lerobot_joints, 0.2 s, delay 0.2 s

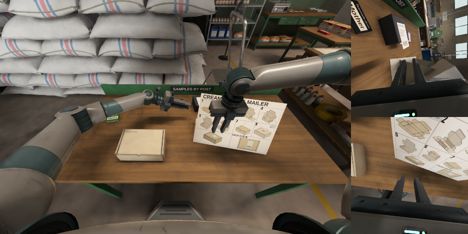R joints 107 44 -112 130 93 -74 83, 466 -200 202, 0 0 -100, 0 -100 0, 30. L joints 65 26 -84 76 137 -33 10, 696 -78 136, 10 -93 -36, -3 -36 93, 20. Torso joints 754. Base. Head 0 49. Camera 135 0 676, 66 0 -76, 0 -100 0
{"right_j1.pos": 106.8, "right_j2.pos": 44.4, "right_j3.pos": -112.2, "right_j4.pos": 129.7, "right_j5.pos": 92.5, "right_j6.pos": -74.5, "right_j7.pos": 82.7, "right_grip.pos": 23, "left_j1.pos": 65.2, "left_j2.pos": 26.0, "left_j3.pos": -84.3, "left_j4.pos": 76.1, "left_j5.pos": 136.8, "left_j6.pos": -33.0, "left_j7.pos": 9.5, "left_grip.pos": 16, "t1.pos": 753.7, "forward.pos": 0.0, "left.pos": 0.0, "turn_left.pos": 0.0, "pan.pos": 0.1, "tilt.pos": 48.8}

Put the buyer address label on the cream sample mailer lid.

{"right_j1.pos": 106.8, "right_j2.pos": 44.3, "right_j3.pos": -112.2, "right_j4.pos": 129.7, "right_j5.pos": 92.6, "right_j6.pos": -74.5, "right_j7.pos": 82.8, "right_grip.pos": 23, "left_j1.pos": 54.0, "left_j2.pos": 18.6, "left_j3.pos": -69.7, "left_j4.pos": 65.9, "left_j5.pos": 140.2, "left_j6.pos": -35.2, "left_j7.pos": 0.5, "left_grip.pos": 16, "t1.pos": 753.6, "forward.pos": 0.0, "left.pos": -0.1, "turn_left.pos": 0.0, "pan.pos": -0.1, "tilt.pos": 48.7}
